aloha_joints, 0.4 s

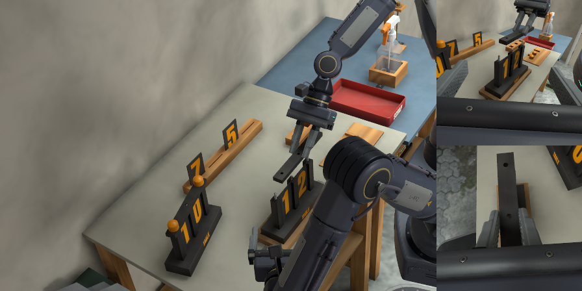R joints -2 29 24 115 14 22 111, 423 45 211, 16 66 -73, 97 -24 0, 25. L joints 33 31 -27 99 56 106 28, 373 334 241, 29 -95 -12, -96 -29 0, 110. Torso joints 577. Base. Camera 56 1143 1259, 36 -67 -65, -92 -37 -13
[0.568, 0.535, -0.478, 1.730, 0.977, 1.856, 0.492, 1.00, -0.027, 0.504, 0.424, 2.000, 0.242, 0.382, 1.946, 0.23, 0.577, 0.000, 0.000, 0.000]

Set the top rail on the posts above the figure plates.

[0.569, 0.535, -0.478, 1.730, 0.976, 1.857, 0.490, 1.00, -0.086, 0.628, 0.387, 1.956, 0.226, 0.297, 1.951, 0.00, 0.577, 0.000, 0.000, 0.000]
